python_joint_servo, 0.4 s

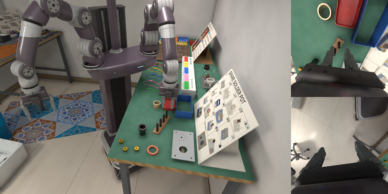R joints 60 13 38 96 0 33 -60, 239 -501 939, 0 0 -100, 0 100 0, 94. L joints -17 28 31 90 -1 31 -22, 440 74 898, 0 1 -100, 64 77 1, 34. Torso joints 722. Base. Camera 1022 -396 1482, -70 40 -58, 50 87 0
right.servo_j([1.050, 0.226, 0.669, 1.672, -0.002, 0.575, -1.049])
right.gripper.move(0.094)
left.servo_j([-0.295, 0.484, 0.547, 1.576, -0.015, 0.536, -0.386])
left.gripper.move(0.034)
torso.move(0.722)
base.move(0.000, 0.000, 0.000)

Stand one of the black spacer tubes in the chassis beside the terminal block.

right.servo_j([1.050, 0.226, 0.669, 1.671, -0.001, 0.576, -1.050])
left.servo_j([-0.298, 0.500, 0.552, 1.565, -0.003, 0.521, -0.393])
